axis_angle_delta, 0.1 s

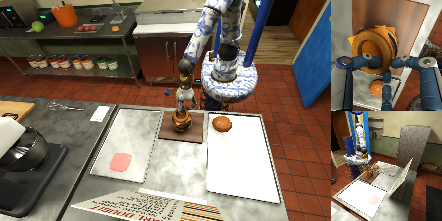R 376 -212 111, 14 -4 -99, -94 30 -14, 18, tips 0 -19 133, 14 9 131, -14 8 132. Base. Camera 924 -136 755, -62 -20 -75, -19 98 -10

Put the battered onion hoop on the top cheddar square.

position: -0.1 0.0 -1.4; rotation: 0.18 0.98 0.00 4.3; gripper: 0.4; thumb: 0.0 0.2 -0.1; index: -0.1 -0.1 -0.1; middle: 0.2 -0.2 -0.1
